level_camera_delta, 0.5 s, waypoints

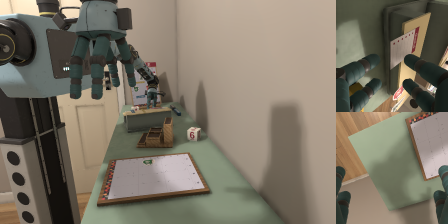R -111 44 374, 0 100 0, 24 0 97, 112, tips 19 -66 131, 19 66 131, -19 66 131, -19 -66 131. L -115 296 1268, -2 65 -76, 22 -73 -64, 29, tips 19 22 131, 19 -22 131, -19 -22 131, -19 22 131. Base. Camera 367, -1 26 97, 100 3 0

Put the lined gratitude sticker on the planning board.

R500500500500500500500 L506503486500499500482t500490500i500509500m500511500r500491500 B500500500
